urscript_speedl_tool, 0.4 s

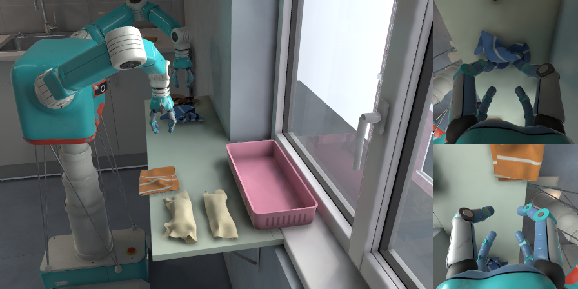R -199 617 1302, -1 100 -1, -80 0 60, 55, tips 0 -34 123, 34 0 124, 0 34 123, -34 0 123. L -158 593 1714, -2 100 -1, 66 1 75, 56, tips 0 34 123, 35 0 123, 0 -35 123, -34 0 123. Base. Camera 768, 0 47 88, 100 1 0

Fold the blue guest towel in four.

speedl(in_tool([0.000, 0.000, 0.000, 0.00, 0.00, 0.00]), a=5) # right
rq_move(144) # right
set_thumb([0.000, 0.000, 0.000]) # right
set_index([0.000, 0.000, 0.000]) # right
set_middle([0.000, 0.000, 0.000]) # right
set_ring([0.000, 0.000, 0.000]) # right
speedl(in_tool([0.011, 0.031, -0.006, -0.01, -0.02, -0.26]), a=5) # left
rq_move(143) # left
set_thumb([0.000, 0.000, 0.000]) # left
set_index([0.000, 0.000, 0.000]) # left
set_middle([0.000, 0.000, 0.000]) # left
set_ring([0.000, 0.000, 0.000]) # left
set_base([0.000, 0.000, 0.000])
